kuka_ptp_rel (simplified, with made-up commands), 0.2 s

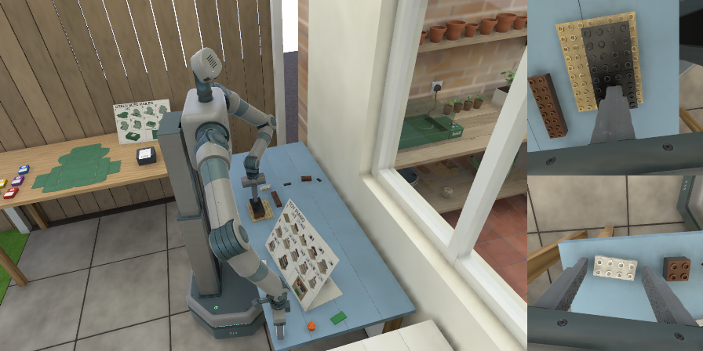R joints 48 81 -114 92 -109 25 27, 271 -632 21, 0 0 -100, 4 100 0, 82. L joints 43 31 -114 131 28 -86 32, 216 117 67, 0 0 -100, -99 -17 0, 0. Torso joints 889. Base. Camera 238 -1368 1358, 2 80 -60, 99 -7 -7

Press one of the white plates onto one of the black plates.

R: PTP_REL {A1 -0.16, A2 -0.42, A3 -0.09, A4 -0.67, A5 0.76, A6 -0.27, A7 -0.61}
R: GRIP(41.7)
